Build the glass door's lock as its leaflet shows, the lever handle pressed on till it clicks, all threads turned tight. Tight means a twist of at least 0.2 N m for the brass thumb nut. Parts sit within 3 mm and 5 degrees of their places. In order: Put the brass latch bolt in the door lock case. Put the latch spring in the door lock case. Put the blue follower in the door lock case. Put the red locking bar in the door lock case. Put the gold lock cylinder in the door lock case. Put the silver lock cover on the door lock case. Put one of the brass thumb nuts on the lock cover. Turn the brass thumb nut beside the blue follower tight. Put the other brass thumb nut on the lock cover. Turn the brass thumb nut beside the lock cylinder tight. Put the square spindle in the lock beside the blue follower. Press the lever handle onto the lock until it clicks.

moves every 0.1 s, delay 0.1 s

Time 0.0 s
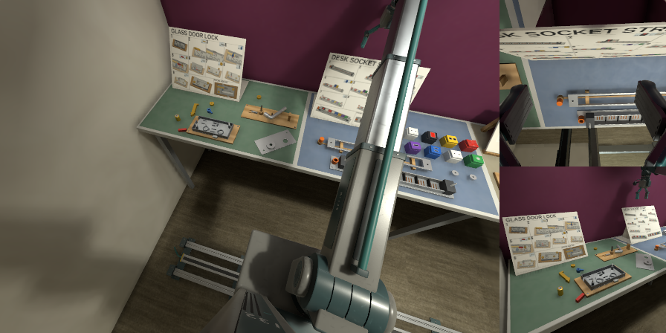C560 R628609450500600500596500471096e619560428

hold
R494501500500499500500
R485504500500496500500
R470508499500492500500
R454513499500488500500
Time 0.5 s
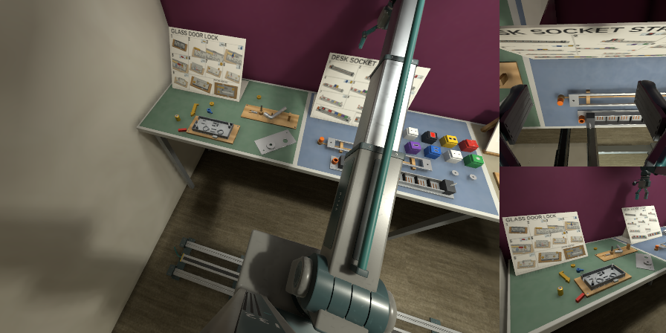C560 R624610450500600500597500474096e617560428

R442516498500485500500
R435518498500484500500
R432519498500483500500
R430519498500482500500
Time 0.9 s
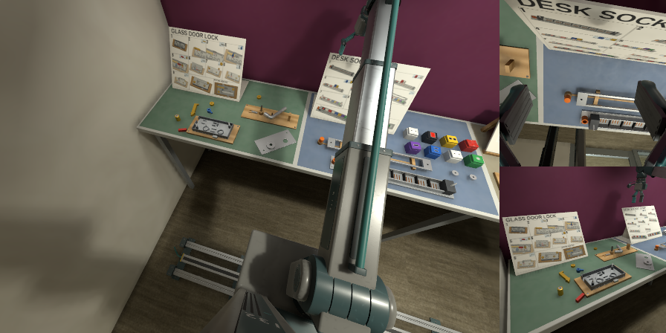C560 R604616450500600500600500492096e600565427

R430519498500482500500
R430519498500482501500
R430519498500482501500
R430519498500482501500
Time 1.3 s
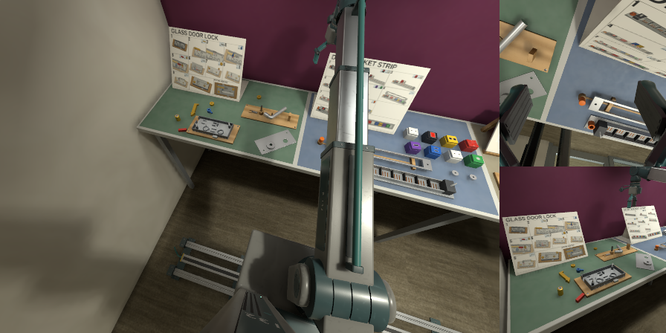C560 R579623449500600500599500514096e578572425

R430519498500482500500
R430519498500482500500
R430519498500483500500
R430519498500483501500
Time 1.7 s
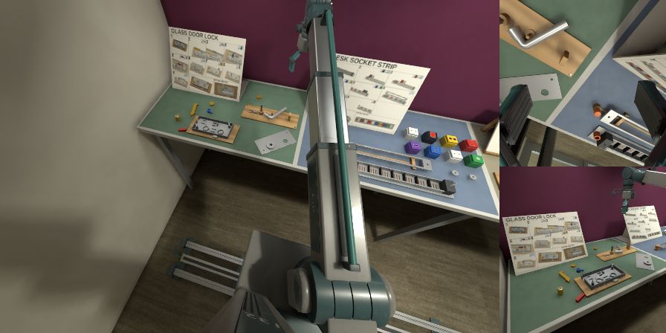C560 R554630448501600500593500536096e556578424

R431519498500482501500
R431520498500482501500
R430520498500482500500
R430519498500482500500
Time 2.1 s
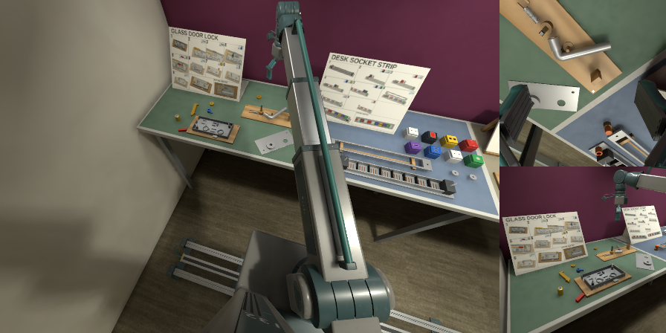C560 R529637448500600500583500555096e534584423

R430518498500482500500
R431519498500482501500
R430519498500482501500
R430519498500483501500
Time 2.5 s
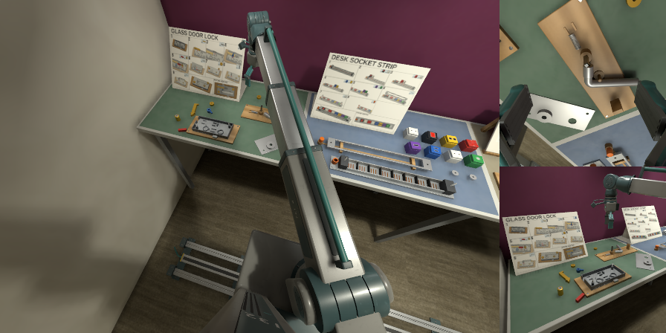C560 R501644447500600500567500574096e506591423

R430519498500483500500
R430520498500482500500
R430519498500482500500
R430519498500482501500
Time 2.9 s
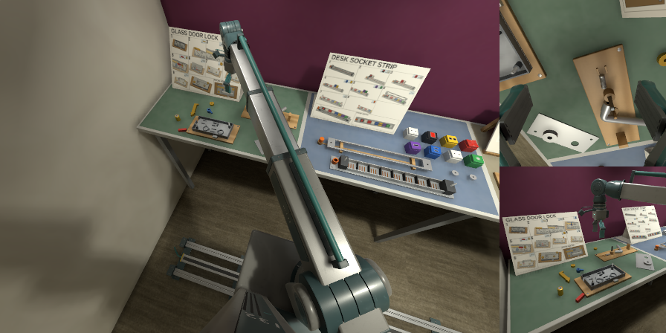C560 R476651446501600500549500587096e484597423

R430519498500482501500
R431519498500482501500
R431519498500482500500
R431519498500483500500
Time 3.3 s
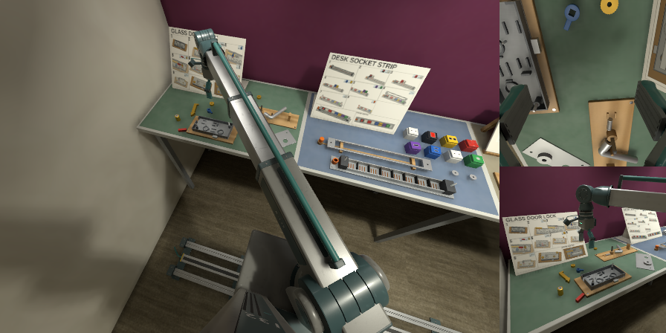C560 R454657446500600500531500595096e467602423

R435520499500484500500
R442519499500486501500
R459517499500489501500
R477516499
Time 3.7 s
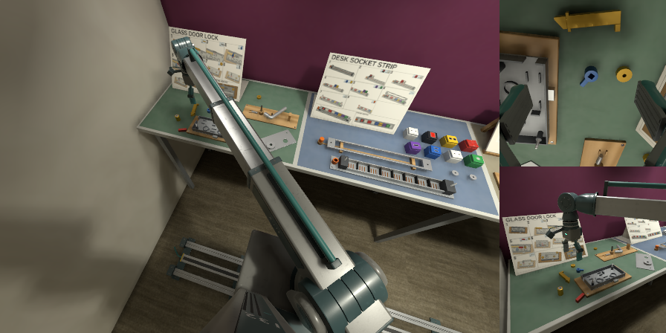C560 R432664445500600500512500599096e446608424

R491512499
hold
hold
R500500500
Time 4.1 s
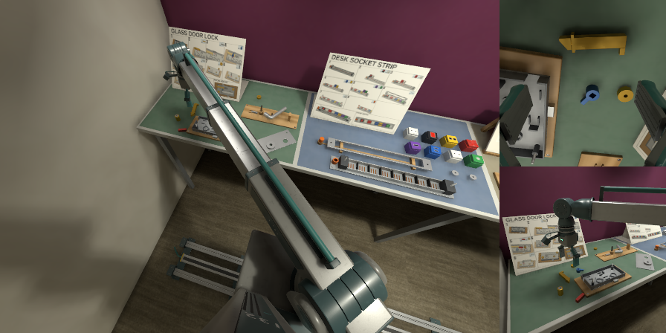C560 R428668445500600500509500600096e441612423

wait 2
R497504503
R492509507
R488520510
R487531510
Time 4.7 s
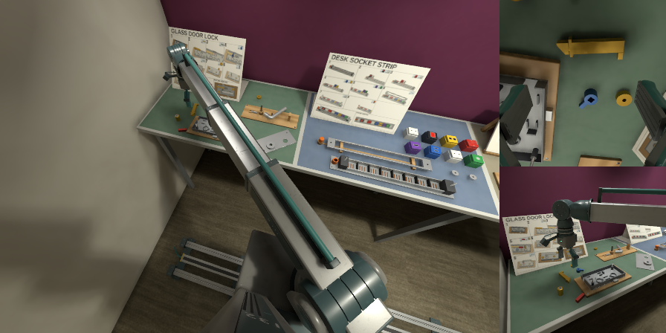C560 R426671447500600500509500600096e438615426

R490539507
R494541504
R497535502
R499526501
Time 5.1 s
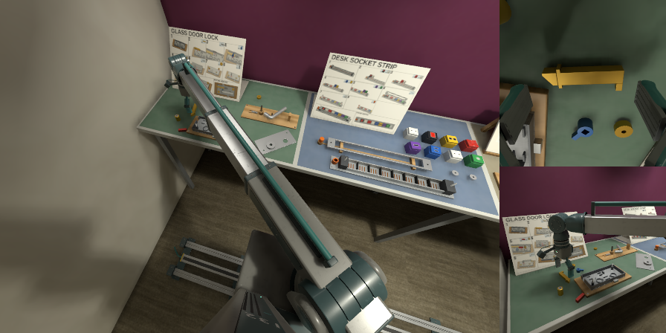C560 R423683449500600500509500600096e436624427

R499515500
hold
hold
R500500500
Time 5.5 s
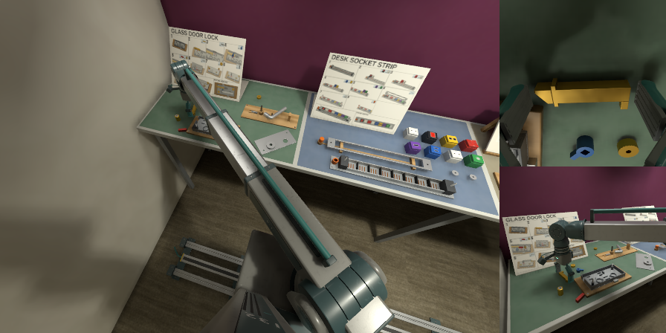C560 R423688449500600500509500600096e436631428

hold
R500500500500500500460
R500500500500500500460
R500500500500500500460
hold
R500500500500500500460
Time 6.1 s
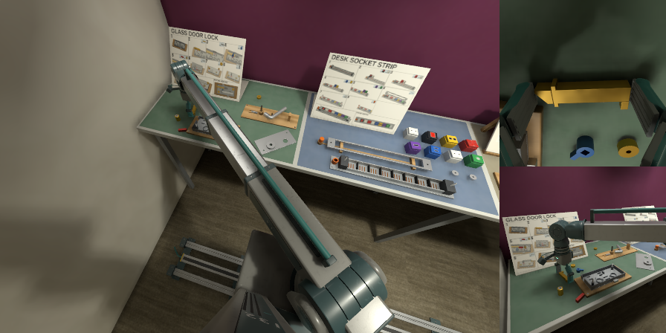C560 R423688449500600500509500600087e436631428

R500500500500500500490
R500500500500500500490
R500495500500500500490
R501486500
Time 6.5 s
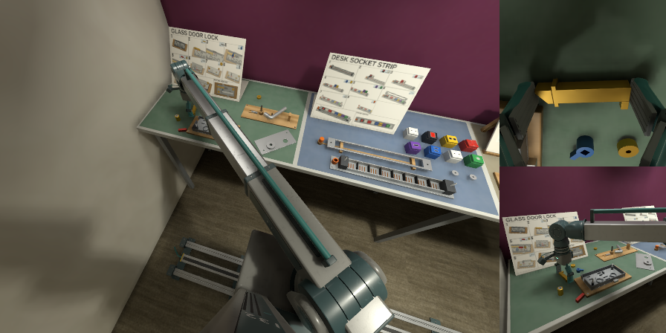C560 R423688449500600500509500600087e436630428

R502472497500506500500
R505458493500514500500
R509456486500529500500
R515465479500543500500
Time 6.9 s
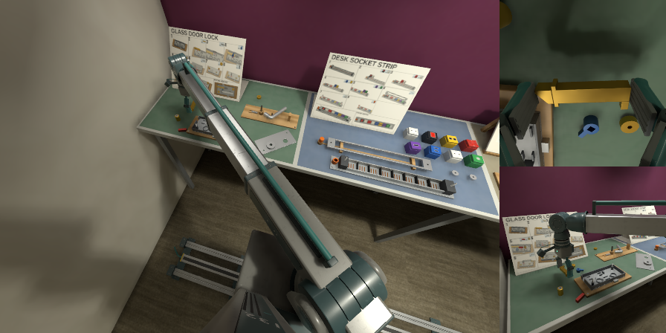C560 R424676447500600500525500597087e437619425

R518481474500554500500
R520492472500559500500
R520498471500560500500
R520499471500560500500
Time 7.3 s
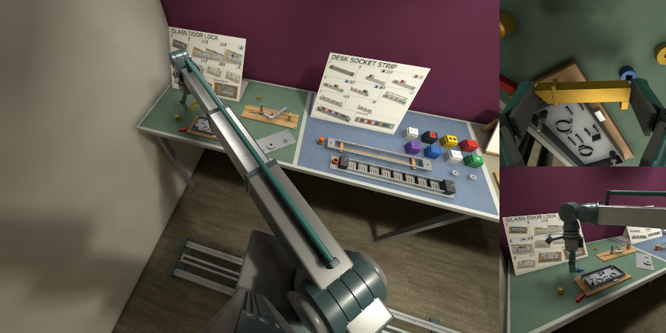C560 R430671438500600500575500566087e442615418

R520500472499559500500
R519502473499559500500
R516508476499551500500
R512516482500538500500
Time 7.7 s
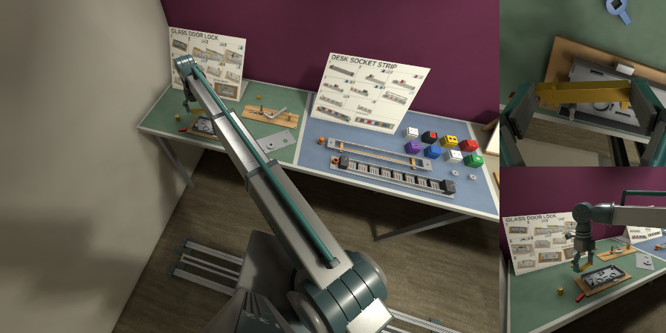C560 R438672427500600500600500492086e451616406

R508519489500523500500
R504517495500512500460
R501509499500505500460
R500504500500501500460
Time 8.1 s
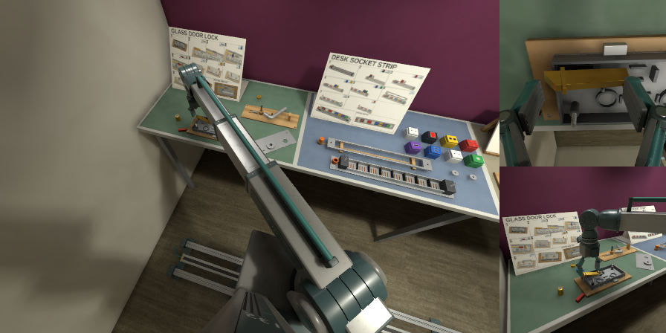C560 R440678424500600500596500471076e453620403

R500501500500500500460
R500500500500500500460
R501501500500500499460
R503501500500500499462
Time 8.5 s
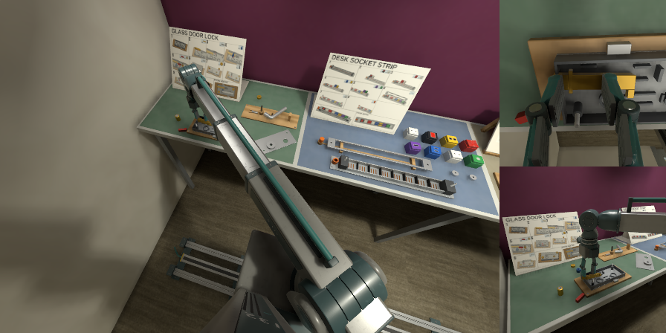C560 R440678425499600500596501471021e453621403

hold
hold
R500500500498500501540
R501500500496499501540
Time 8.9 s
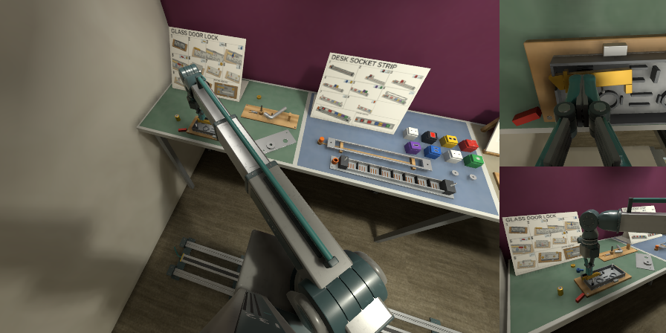C560 R440678425500600500596500471000e453621403

R502500501493499502540
R502500501491498503540
R503500501489498504540
R503500501488498505540
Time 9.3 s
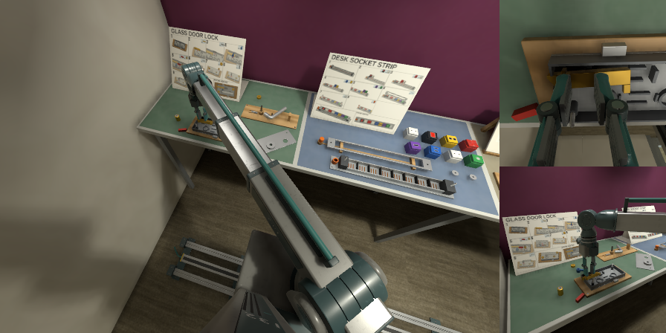C560 R440678425496599490596501473037e455621409

R504500501488498505540
R504500502489498504540
R503500501490498503531
R502501500492499503500
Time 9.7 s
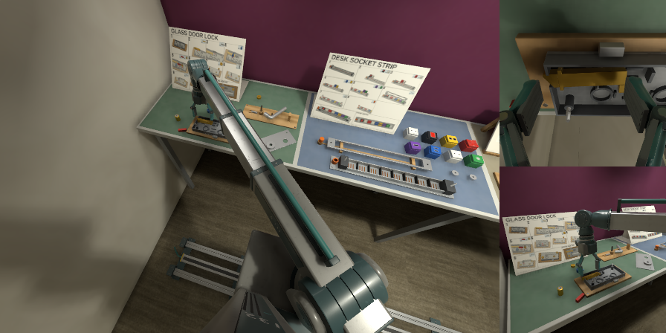C560 R442678425492597476597502475092e458623417

R501507498494499502500
R500513496
R498515496
R498513496
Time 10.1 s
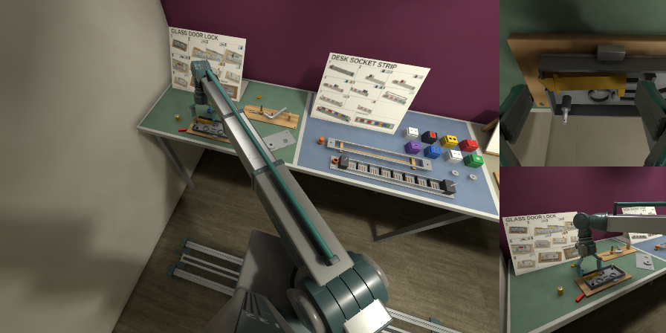C560 R442681424490595471597502476096e459627418

R499508497
hold
R500501500
hold
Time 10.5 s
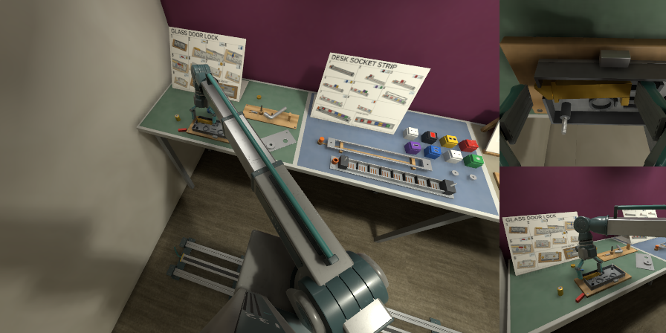C560 R441683424490595471597503476096e458628418

hold
R500500500500500500460
R500500500500500500460
R500500500500500500460
hold
R500500500500500500460
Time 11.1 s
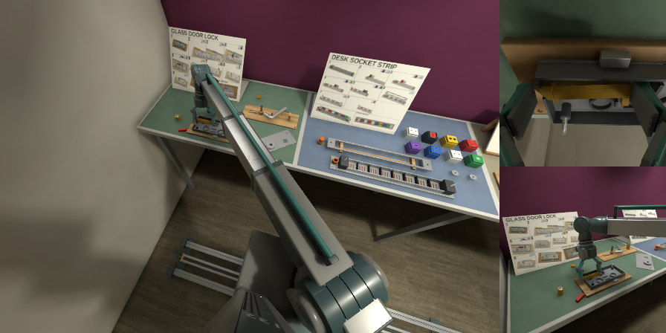C560 R441683424490595471597503476087e458628418

R500500500500500500490
R500497500500500500490
R500492500500500500490
R499487500503501499500
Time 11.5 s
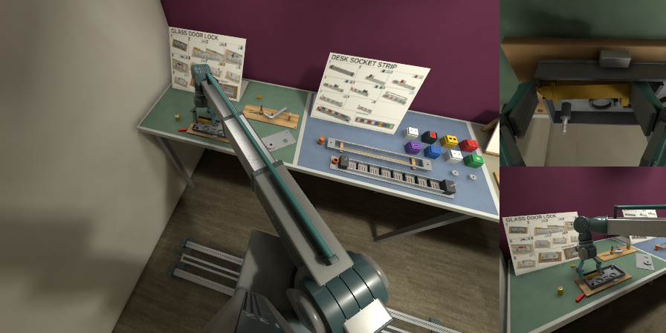C560 R441683424490595471597503476087e458628418

R498487500507501497500
R497490500511502496500
R496493500514502495500
R497495500515502495500
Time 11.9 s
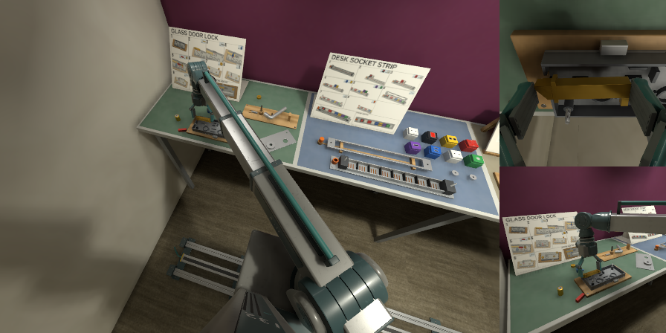C560 R441679424493598480597501474087e457624414

R497497500515502495500
R497498500513502495500
R497499500510501496500
R498499500
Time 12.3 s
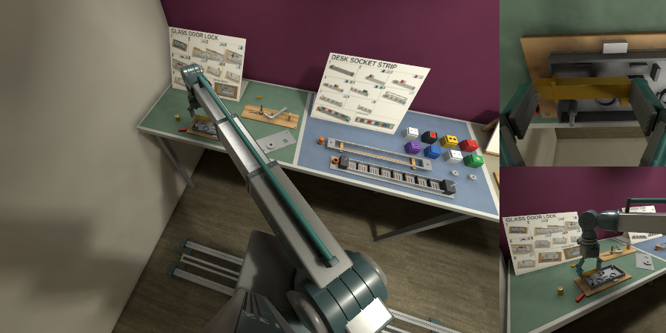C560 R440678424499600497596500472086e453622405

R500499500503500499500
hold
hold
hold
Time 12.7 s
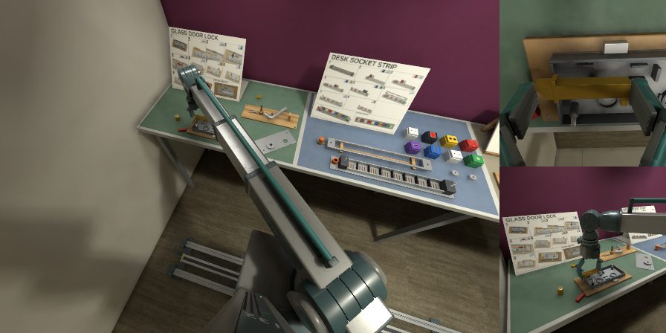C560 R439678424500600501596500472087e452621402

R500501500
R501502500500501500500
R501506500
R501509500
R500510500
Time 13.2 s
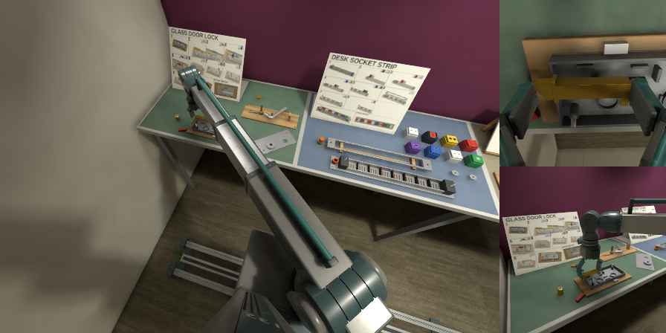C560 R440679424500600501596500471086e452622402

R500510500
R500509500
R500507500
R500504500
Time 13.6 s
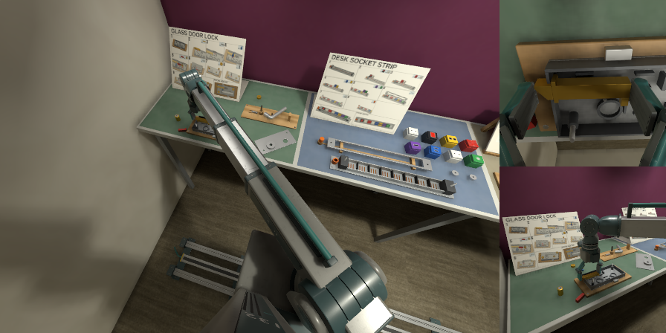C560 R440683424500600501596500471087e452625402

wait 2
R500500500
hold
R500500500500500500510
hold
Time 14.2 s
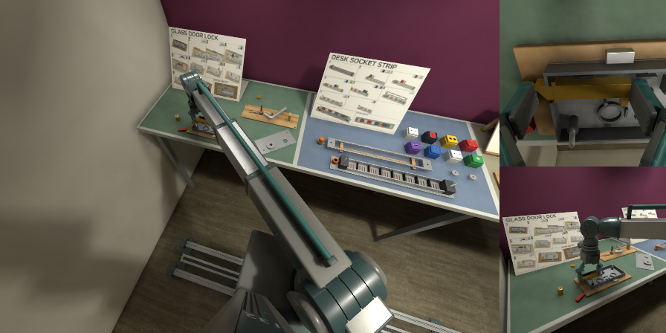C560 R440684424500600501596500471087e452627402

hold
hold
R500499500
R500492500
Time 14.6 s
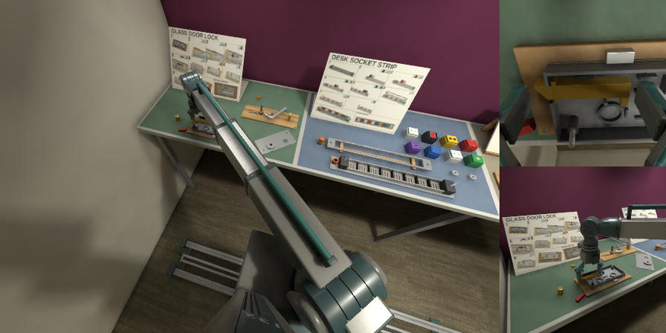C560 R440684424500600501596500471096e452626402

R501483501500499500500
R508470503500495500500
R518463505500489500500
R534467509499478500500
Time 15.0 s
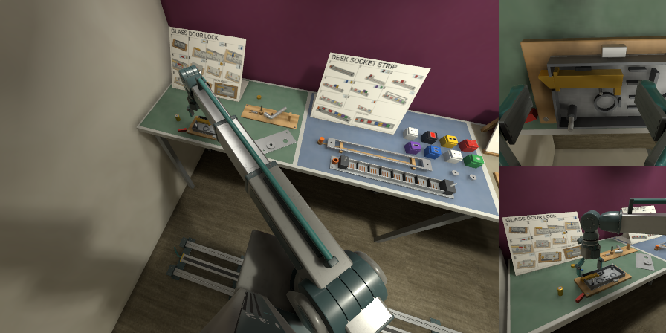C560 R442675425500600501597500477096e455619403

R548477514499469500500
R558488517499463499500
R562495518500460500500
R563498518500459500500
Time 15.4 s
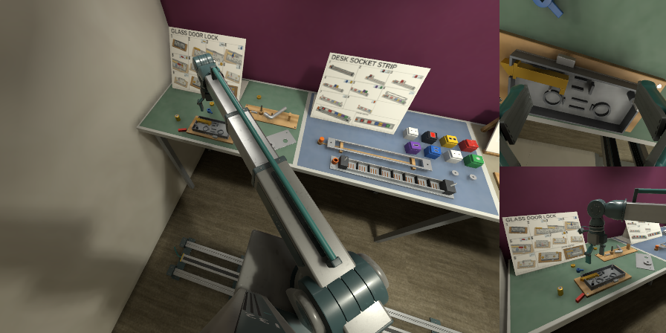C560 R458669429500600500599500512096e466614406

R563500518500459500500
R563500518500459499500
R562500518500459499500
R562500518500460500500
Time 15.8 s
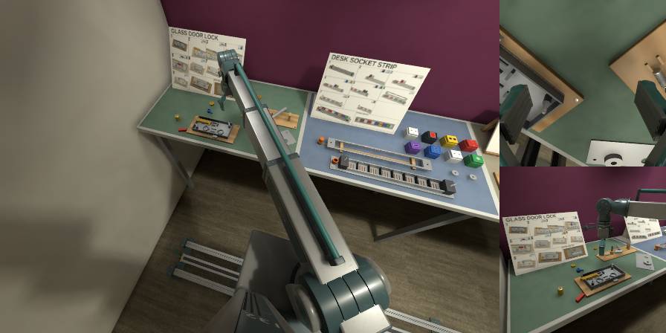C560 R481669436500600500581500559096e486613411

R560501518500461500500
R554503515500465500500
R544505512500471499500
R528508508500482499500
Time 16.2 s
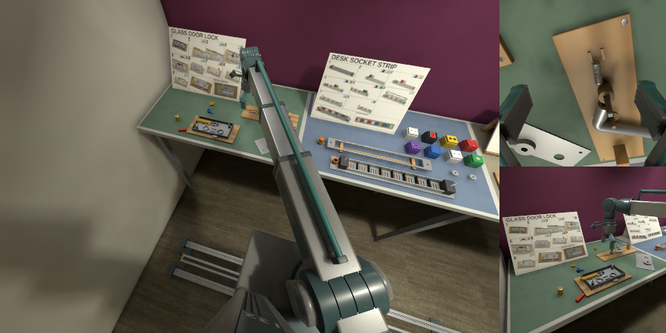C560 R501670442499600500546500589096e505614417

R513510504500491499500
R503508501
R500504500
hold
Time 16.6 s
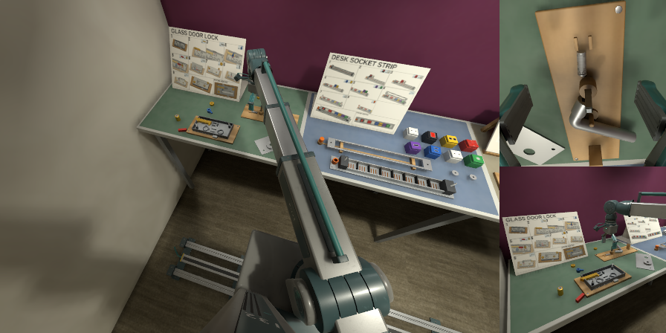C560 R506673443500600500535500594096e511616419

hold
R500508500500501500460
R500516499500501500460
R500525499500501500460
R499528499500501500500
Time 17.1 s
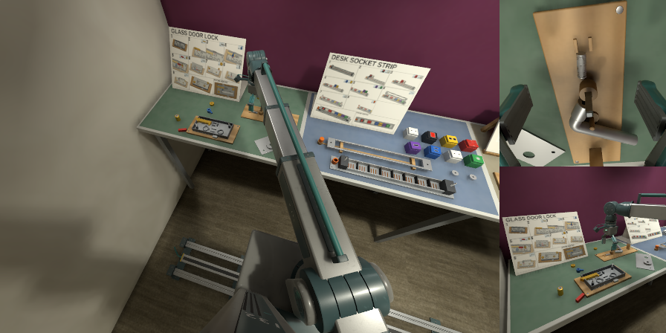C560 R506675443500600500536500593096e511619419

R499524500500501500460
R500518500500501500460
R500509500501500500460
R500504500501500500469
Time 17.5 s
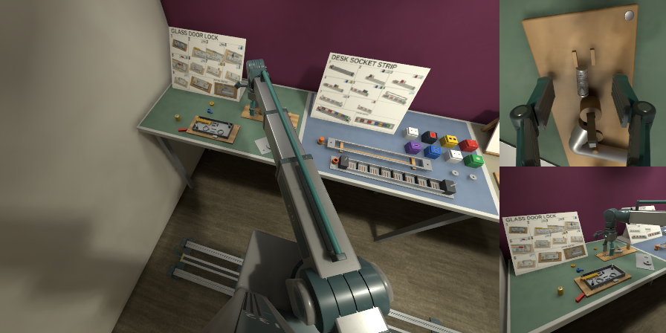C560 R506684443500600500537500593050e511626419

hold
hold
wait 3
R500500500500500500481
hold
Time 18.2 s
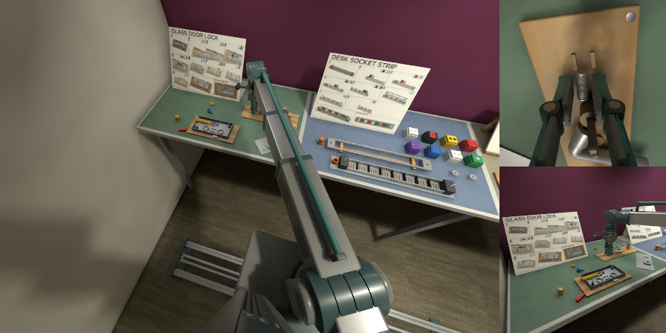C560 R506685443500600500537499593019e511627418

hold
hold
hold
hold
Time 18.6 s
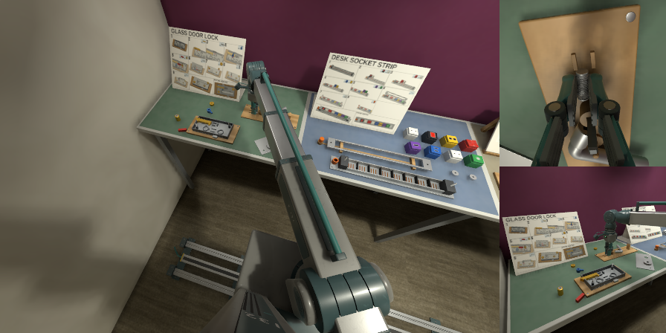C560 R506685443500600500537499593011e511627418

R500496500
R500490500
R496479498
R490468495
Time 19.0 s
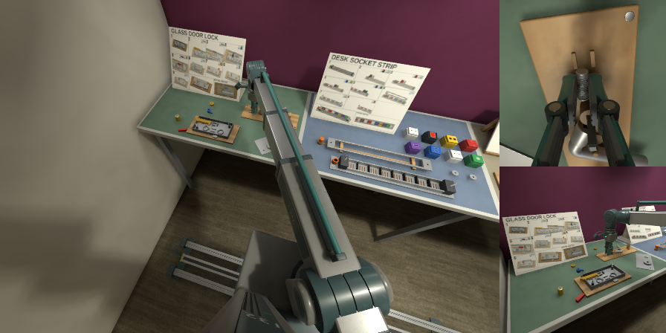C560 R506683443500600500537499593011e511626418

R476464489500499500500
R460469482499498500500
R446479476499497500500
R438490473500497500500
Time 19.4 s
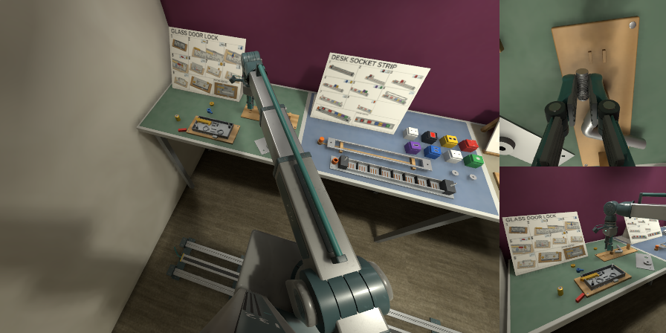C560 R496671439500600500536500593011e500614413

R436496471500497500500
R435499471500497501500
R435502471500497501500
R436505472500497501500
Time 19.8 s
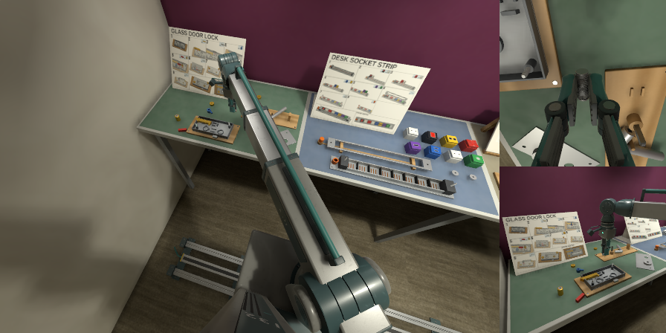C560 R476669430501600500533499595011e485614406

R445511476500497500500
R461519483
R477522490
R490519496
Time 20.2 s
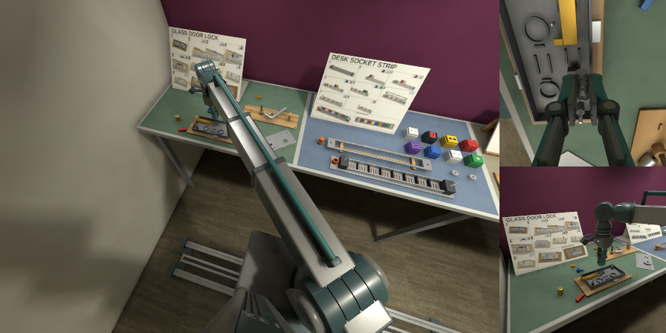C560 R456673421501600501529499596011e468617398

R497512498499500501500
hold
R500502500
hold
